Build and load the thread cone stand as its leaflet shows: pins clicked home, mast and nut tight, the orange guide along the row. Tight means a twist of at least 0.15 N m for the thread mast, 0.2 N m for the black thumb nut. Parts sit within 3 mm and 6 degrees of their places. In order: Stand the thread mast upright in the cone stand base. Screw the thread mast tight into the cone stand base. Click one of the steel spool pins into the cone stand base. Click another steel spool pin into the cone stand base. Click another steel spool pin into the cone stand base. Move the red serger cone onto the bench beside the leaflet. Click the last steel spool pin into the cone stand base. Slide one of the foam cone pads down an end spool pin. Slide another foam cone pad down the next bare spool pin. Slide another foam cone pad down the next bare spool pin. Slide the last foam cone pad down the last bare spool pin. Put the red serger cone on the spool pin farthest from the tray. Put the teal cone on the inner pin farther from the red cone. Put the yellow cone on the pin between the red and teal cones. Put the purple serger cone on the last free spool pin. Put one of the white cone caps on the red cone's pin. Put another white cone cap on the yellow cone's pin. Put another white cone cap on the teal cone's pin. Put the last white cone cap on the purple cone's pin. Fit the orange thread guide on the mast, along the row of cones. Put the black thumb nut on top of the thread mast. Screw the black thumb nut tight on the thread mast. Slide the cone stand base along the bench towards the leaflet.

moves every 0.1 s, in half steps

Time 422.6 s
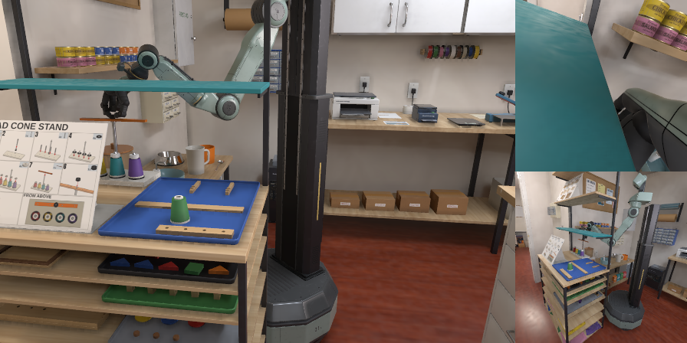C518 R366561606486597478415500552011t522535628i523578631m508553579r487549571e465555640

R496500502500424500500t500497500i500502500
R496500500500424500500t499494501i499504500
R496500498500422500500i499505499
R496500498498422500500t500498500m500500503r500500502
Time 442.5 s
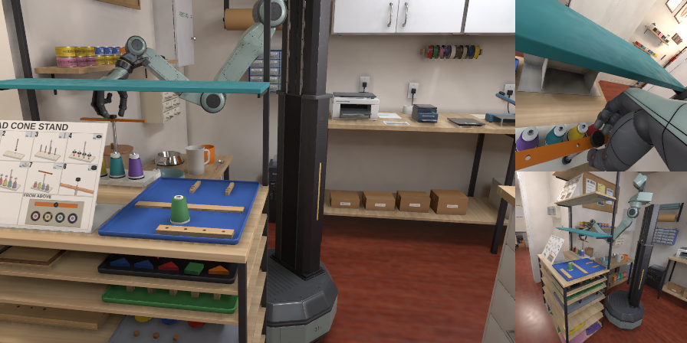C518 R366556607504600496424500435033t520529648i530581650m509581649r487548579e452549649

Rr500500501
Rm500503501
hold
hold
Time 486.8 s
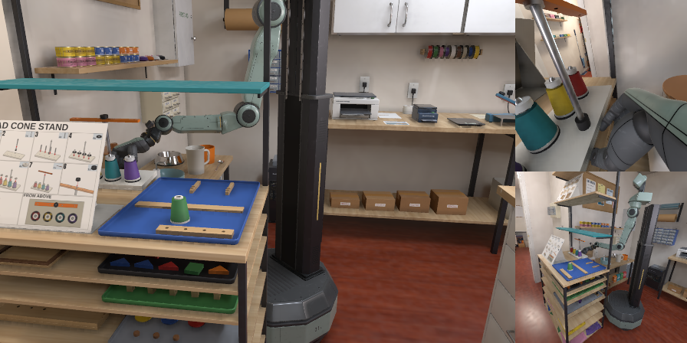C518 R367613603490574433401501515019t517531648i520585650m508552587r486549578e487566659

R498494496m500500501
R498498498
R498498498
R498498500
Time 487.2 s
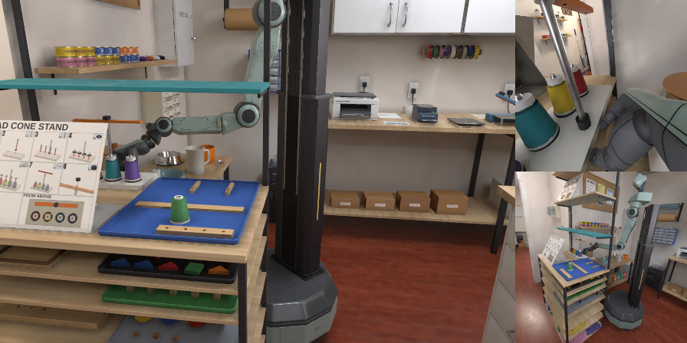C518 R367616603490573433401501515020t517530648i519585650m508552588r486549578e487566659

R498496502
R498498504
R497500510
R497494512
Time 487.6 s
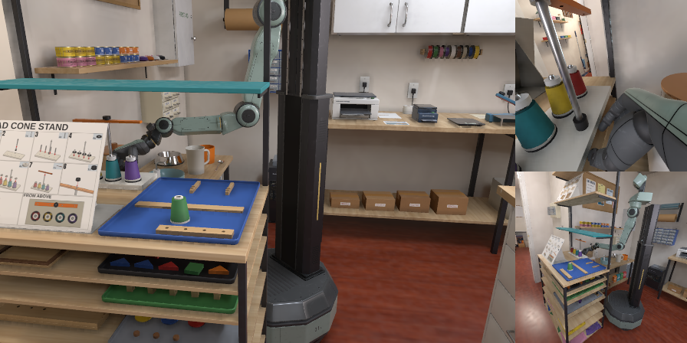C518 R367615605490573433401500515021t519529649i520585650m508552588r486549578e487566659

R499484510
R498480504t501499500i500501500m500500502r500500502
R498484498i500501500
Ri500500499
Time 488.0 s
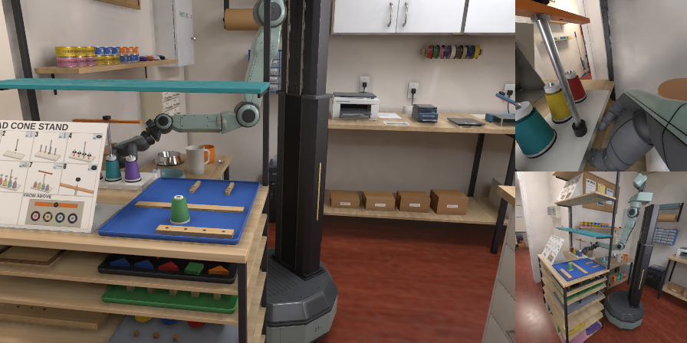C518 R366612606490573433401500515022t518528649i520586650m508552589r486549580e487566659

R500498498i500499500
hold
R500498496
R499496492
R497496484t502499500
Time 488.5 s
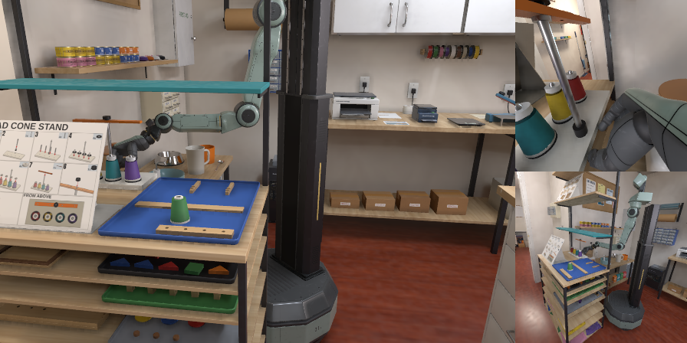C518 R366612606490573433401500515022t518528649i520585650m508552590r486549580e487566659

R494496476t503499500
R492496471
R493496464t504500500
R493496460t505501500
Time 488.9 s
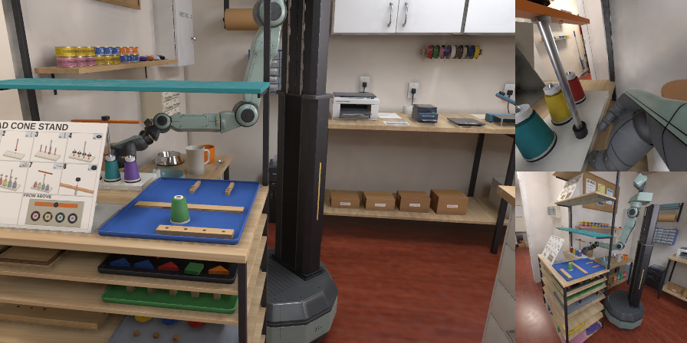C518 R365611604489574433401500516023t516527648i520585650m508552590r486549580e485565658

R493498458t507501501
R493500458
R493500458t510500501
R492504454t512500501
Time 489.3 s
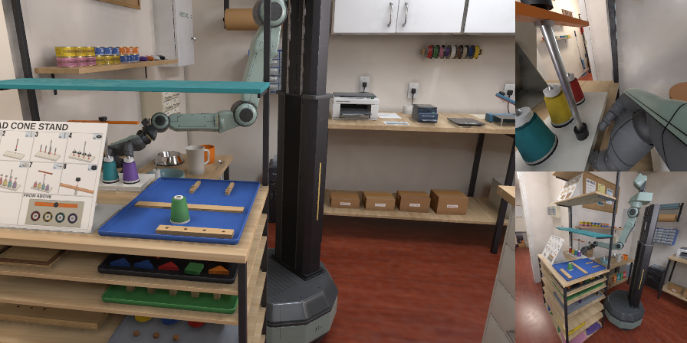C518 R364610600490574434401500516022t513528648i519586650m508552590r486549580e483565657

R492508450t514500501
R492506454t515500501
R495506458t515500501i500498500
R495506466t516501501
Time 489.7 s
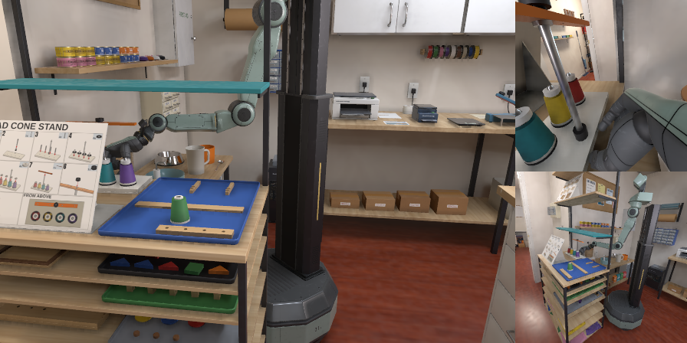C518 R363610594490574433401500515023t516527648i520585650m508552590r486549580e481564655

hold
Rt515502501
Rt515502500
Rt515502500
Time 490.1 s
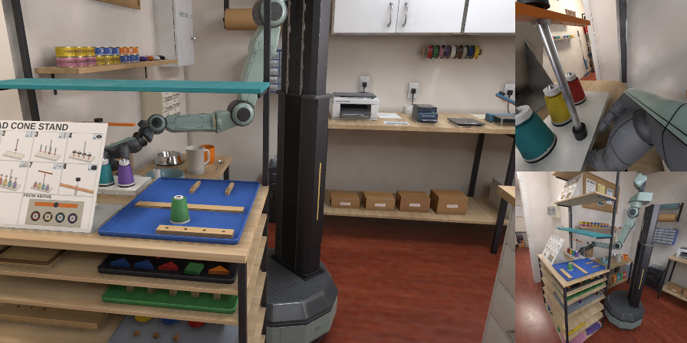C518 R363611593491574433401500514022t517527649i520584650m508552590r486549580e480564655

Rt515502500
Rt515501500i500501500
hold
R498500496t515502499
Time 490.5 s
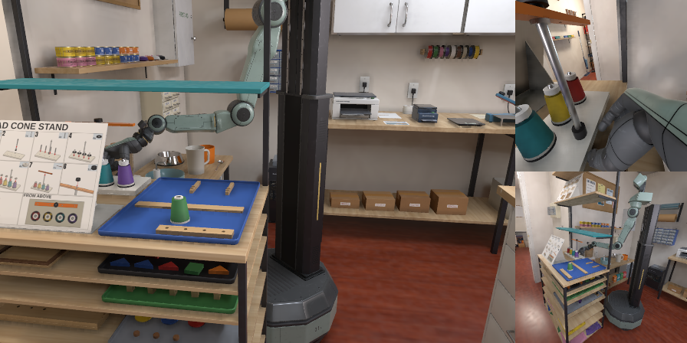C518 R363611593491574433401500514022t519527649i520585650m508552590r486549580e480564655

R501496512
R504486526t513499499i500503500
R509476537t507494500i500506500
R514464549t495489501i500509500
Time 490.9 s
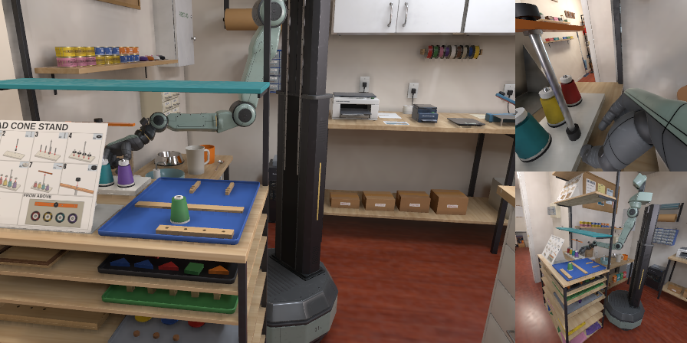C518 R364608598490573433401500515025t533526648i520588650m508552590r486549580e483565657

R519448557t488488501i499510500
R519438561t488488500i499510500
R521432557498498500500t493489500i500511500
R520430549496496500500t497489500i500511500
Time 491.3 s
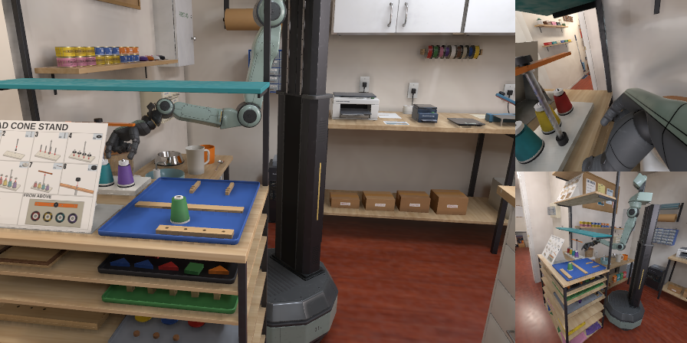C518 R367597610489573433401499515044t521513649i519599650m508552590r486549580e489566661

R520428545494494500500t499489500i501511500
R517438537494494498500t499489500i500510500
R512454525494496498500t499489500i500510500
R505472516t500490499i500509499
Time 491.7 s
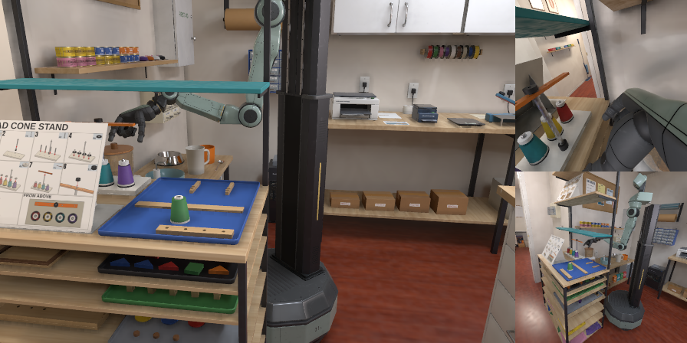C518 R372581619491570429401500512069t519496649i519616650m508552590r486549580e490567663

Rt500491498i500509498
R500498500
Rt500496499
hold
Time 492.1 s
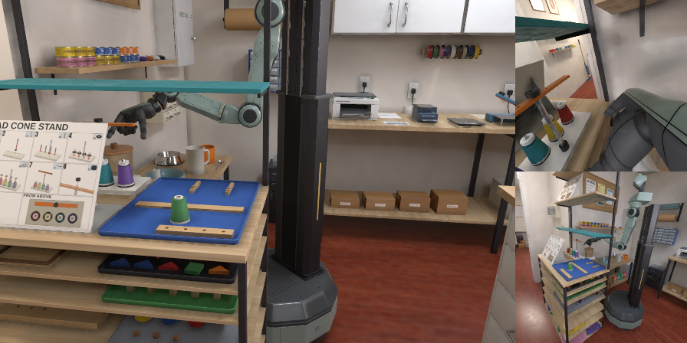C518 R372580620492569429401500512082t519487647i519625648m508552590r486549580e490567663

hold
hold
hold
hold
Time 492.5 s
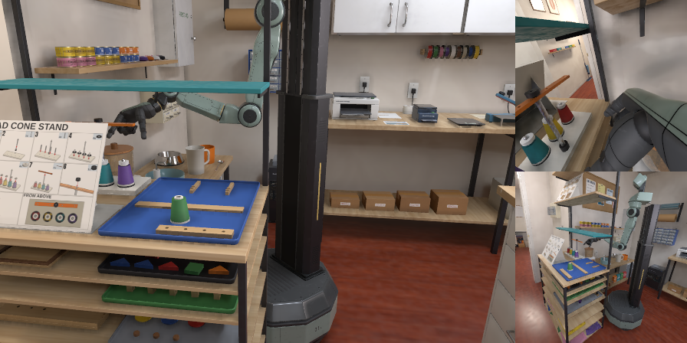C518 R372580620492569428401500512083t519487647i519625648m508552590r486549580e490567663

hold
hold
hold
hold
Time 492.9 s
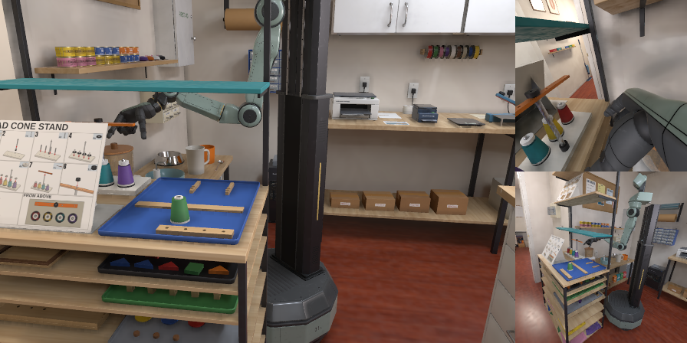C518 R372580620492569428401500512083t519487647i519625648m508552590r486549580e490567663

done
